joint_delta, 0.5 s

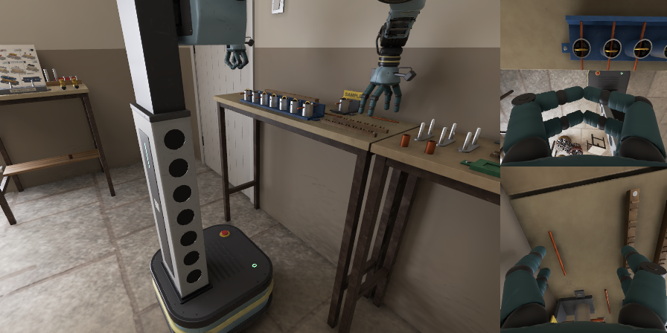R joints 84 51 -104 83 -92 70 42, 520 -301 866, 0 1 -100, -99 16 0, 105, tips 19 -61 131, 19 61 131, -19 60 131, -19 -61 131. L joints 93 82 -101 139 -96 84 -33, 325 265 960, 0 0 -100, 0 -100 0, 0, tips 19 6 109, 19 -7 109, -19 -7 108, -19 6 108. Torso joints 730. Base. Camera -314 -755 1063, 51 74 -43, 82 -57 -1

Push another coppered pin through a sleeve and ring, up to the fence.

R511478497465515510914501t500500500i500500500m500500500r500500500 L499500499500499499500500t500499499i500501499m500501499r500498499 B500500500
